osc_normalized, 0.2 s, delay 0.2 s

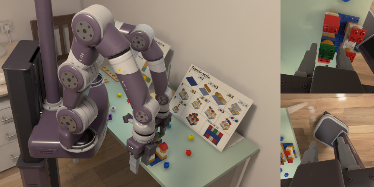R 268 -283 321, -1 0 -100, -72 -69 1, 42. L 384 98 115, 0 2 -100, -82 -57 -1, 42. Base. Camera 189 -956 1057, 7 83 -56, 100 -4 7

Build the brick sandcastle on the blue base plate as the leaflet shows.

[0.002, 0.000, -0.001, 0.000, 0.000, 0.000, 0.11, -0.005, 0.004, 0.161, 0.000, 0.000, 0.000, 0.11, 0.000, 0.000, 0.000]
